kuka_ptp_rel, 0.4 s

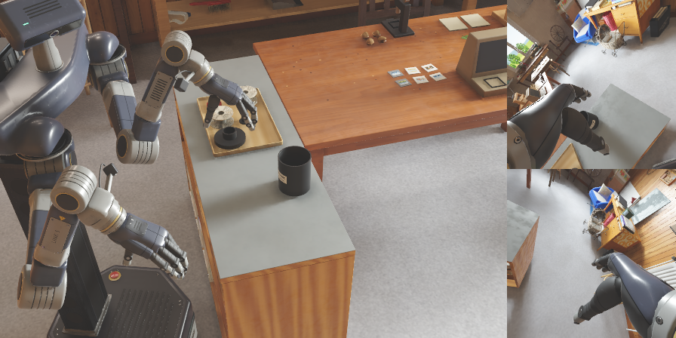R joints 75 73 -27 99 69 -116 0, 391 -451 363, 0 0 -100, 100 0 0, 96, tips 15 -12 123, 21 106 124, 4 106 125, -13 107 122, -28 104 102. L joints -57 79 27 90 -59 -115 -6, 475 -10 395, 0 0 -100, -100 -1 0, 96, tips 15 12 123, 21 -106 124, 4 -106 125, -13 -107 122, -28 -104 102. Torso joints 539. Base. Camera 726 -1185 1251, -13 76 -64, 99 13 -4

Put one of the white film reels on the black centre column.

R: PTP_REL {A1 -0.01, A2 -0.02, A3 -0.04, A4 -0.09, A5 -0.05, A6 0.06, A7 -0.08}
L: PTP_REL {A1 -5.85, A2 0.31, A3 13.46, A4 14.89, A5 -11.84, A6 7.58, A7 -14.54}
